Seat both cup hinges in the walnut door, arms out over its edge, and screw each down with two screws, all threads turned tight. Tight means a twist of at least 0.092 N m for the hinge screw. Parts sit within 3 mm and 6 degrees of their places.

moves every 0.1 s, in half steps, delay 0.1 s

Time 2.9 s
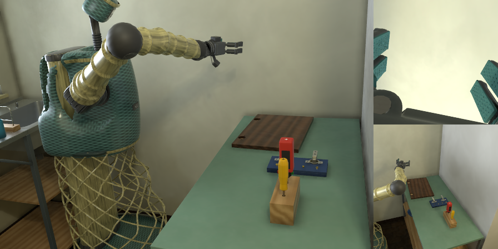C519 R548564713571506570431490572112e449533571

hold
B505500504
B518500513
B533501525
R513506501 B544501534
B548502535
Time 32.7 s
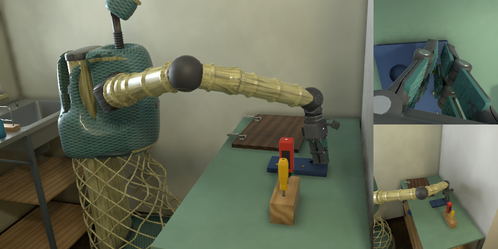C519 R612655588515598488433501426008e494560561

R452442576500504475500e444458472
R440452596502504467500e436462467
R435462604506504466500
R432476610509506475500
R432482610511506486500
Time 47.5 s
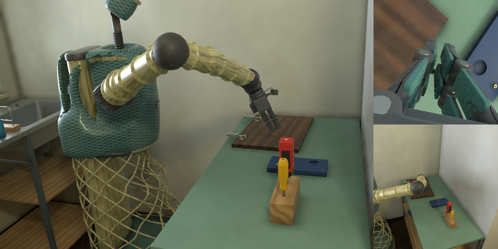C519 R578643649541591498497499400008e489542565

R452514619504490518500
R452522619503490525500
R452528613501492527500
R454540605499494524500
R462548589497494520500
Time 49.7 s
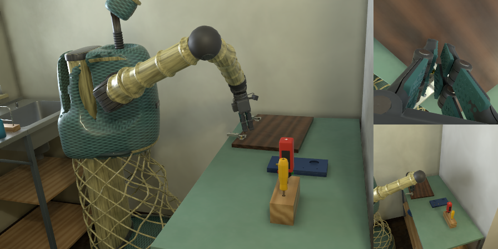C519 R560659691518598501507500400008e514544592

R499508501
R497508500
R497508500
R499508501
R500508500
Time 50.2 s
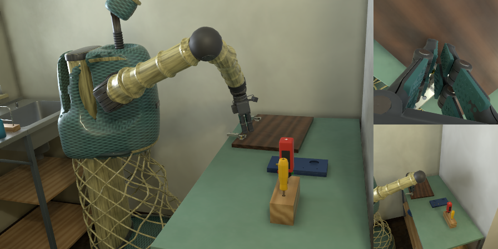C519 R560661691518598501507500400008e514544593

R500506500
R500504500
R500504500
R500506500
hold
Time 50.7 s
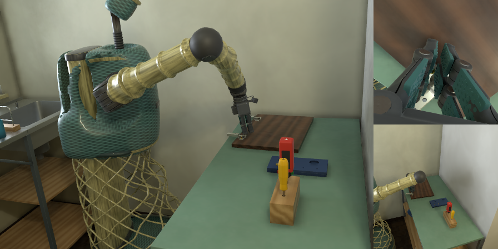C519 R560662691518598501507500400008e515545593

hold
hold
R500504500500500500507
R500502500
hold
hold
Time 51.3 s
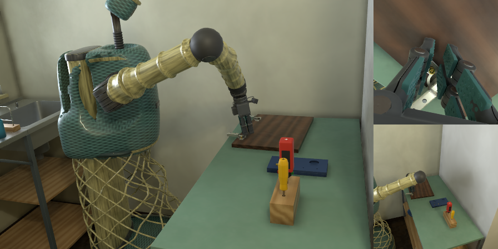C519 R560663691517598501507500400015e515546593

hold
R500496500
R500484500
R501464499500502500500e487486490
R507446482501506496500e470478473
R516434453504510490500e449472449
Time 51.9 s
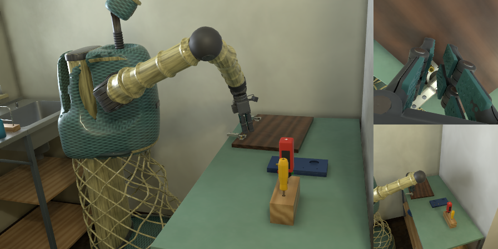C519 R560657691518598501506500400015e512542590

R524434422506516483503e430474426
R530448400507522476500e420486413
R536464388507526473504
R539472383506528477500
R539480380506530486500
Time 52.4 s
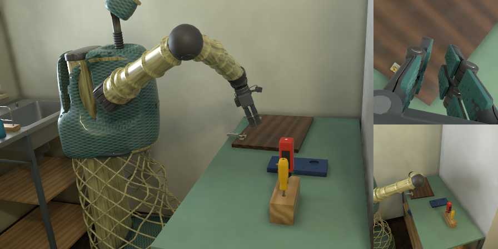C519 R568644667536593502488507401021e492540569

R539488380504532493500
R539494380503532497500e449522449
R537498381504532499500e453526453
R536502380503532503500e462524462
R536508380501532507500e473520473
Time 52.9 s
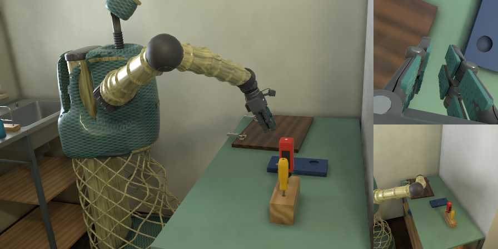C519 R578641634540591495461513409021e477546555

R537514381500530517500e490520484
R536522383501528527500
R533532391501526530500
R529544401501522527500
R523546427499514518500
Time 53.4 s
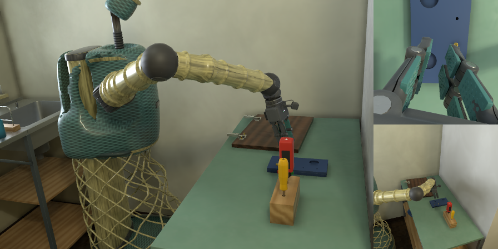C519 R586646606522597490439505421021e477550553

R513542459499506507500
R504530484499502501500
hold
R500502500
hold
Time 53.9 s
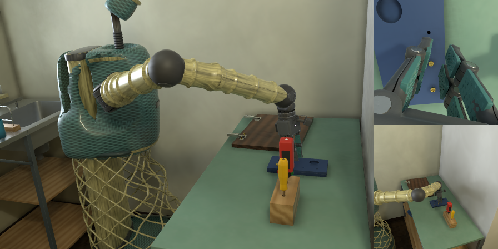C519 R590655594513599489433500426021e481555553

hold
hold
hold
R500498503
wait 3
R500516503500500500497
R500532503
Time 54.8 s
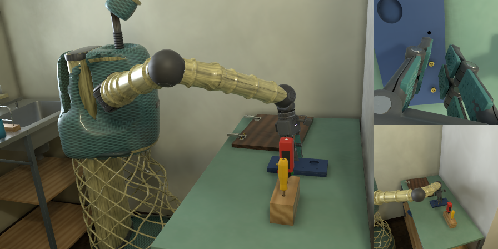C519 R590655595513598488433500426021e482555553

R499534501
R500522500
R499512501
R500508503
hold
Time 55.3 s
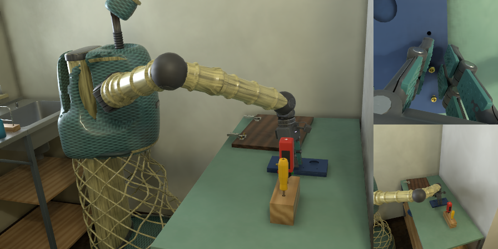C519 R590662595513599488433500426018e483558553

R500502500
R500500500500500500490
hold
hold
hold
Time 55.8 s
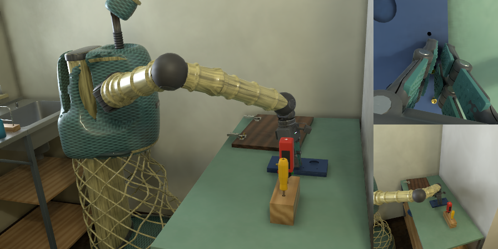C519 R590663595513599488433500426008e484558553

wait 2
R499488501
R500474503
R499458510499502499500
R499448521499502496500
R498440552500502492500
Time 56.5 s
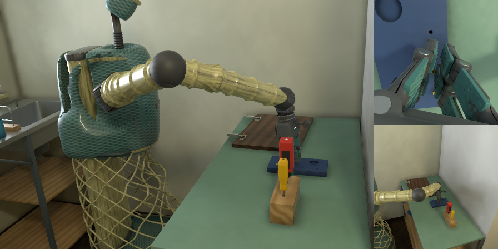C519 R589657596513598488433500426008e482556554

R497438582501502484500
R497444607503502477500
R495454617506504475500
R495466623509504475500e511476520
R495474626511502475500e518484521
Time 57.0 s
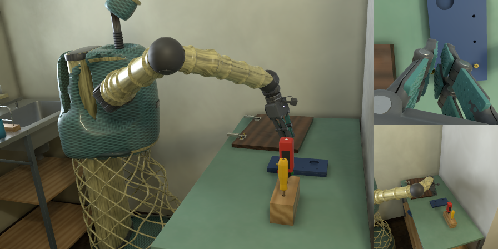C519 R589642621531595490432514428008e482546557

R494480627513502482500e530486530
R494484627514504489500
R494490627514504494500
R493492626513504499500
R493494626513504501500
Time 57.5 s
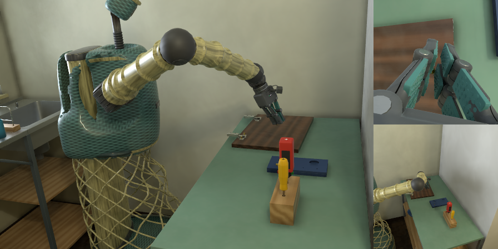C519 R587638658542591499432531434008e494540571

R493498629513504501500e558496561
R494502627513504501500
R493506626511504503500
R493508626508504509500
R493512626501506516500
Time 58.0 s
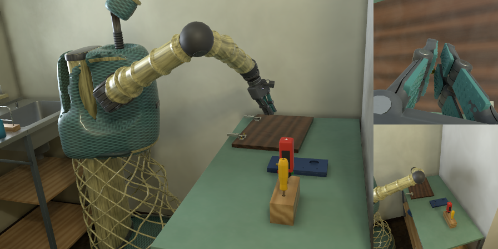C519 R585638688540591506429536440008e507539586

R491520624493506524500
R491522624487506527500
R491530622482508527500
R493536617479508527500
R491548605482506521500
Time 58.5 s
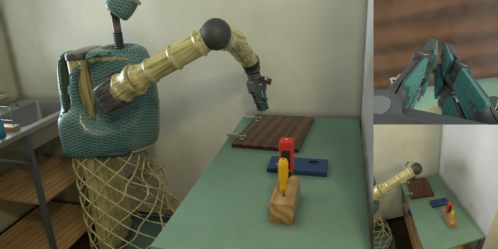C519 R583646724516598492418509443008e528542629

R493556586487504513500
R494552554494502506500
R498542527
R501524507
R500508500
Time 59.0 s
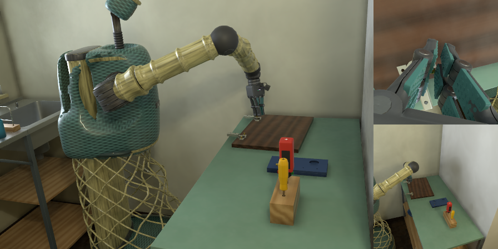C519 R582658738509598485417500444008e535550646

hold
hold
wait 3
R500500497
hold
hold
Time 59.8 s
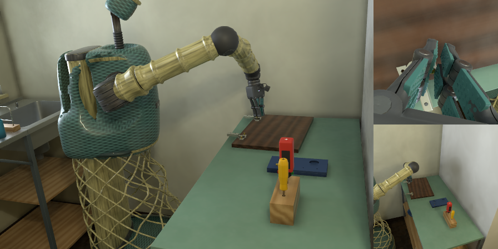C519 R582658738510598486417500444008e535550645

hold
R500506503499500501500
R501514504
R500516503
R499512501
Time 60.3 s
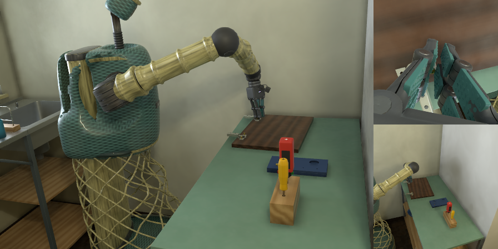C519 R582660738509598485417499444008e535551646

R499508501
R500506500
R500506500
R500504500
R500504500
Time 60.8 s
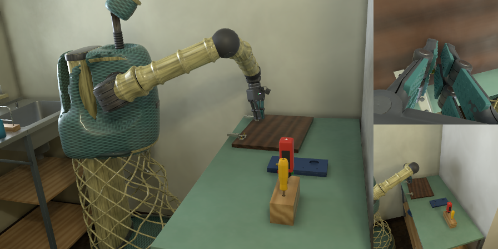C519 R582662738509598485417499444008e536553647

R500504500
hold
hold
hold
R500502500500500500507
hold
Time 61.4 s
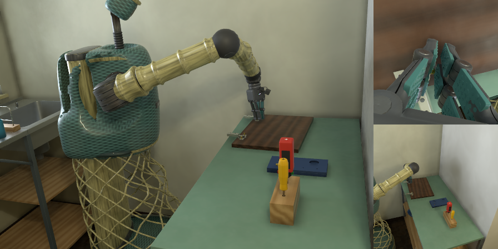C519 R582662738509598485417499444008e536553647

R500500500
hold
hold
R500496500
R500484500
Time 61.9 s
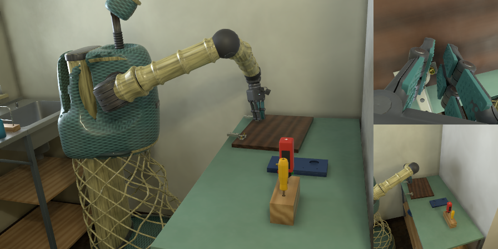C519 R582662738509599485417499444016e536553647

R499464499
R499444482503496497500
R500432455509490492500
R500430424516486484500
R500440401520484477500
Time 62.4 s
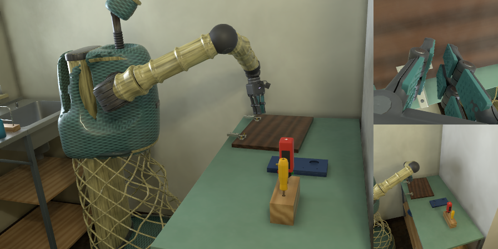C519 R582651734513599488419503441016e532546639

R499452388520480472503
R499464383516478470500
R499472380509478475503
R498480378500480480500
R498484378492480486500
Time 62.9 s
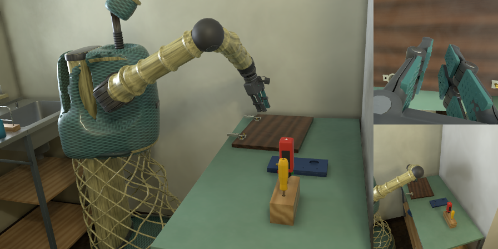C519 R582639701538592508437532429020e512538594

R499488377484480493500e435500409
R499492377482480499500e438504421
R498496376480482500500e437502428
R498500376480482500503e438504432
R498500376480480500500e438506438
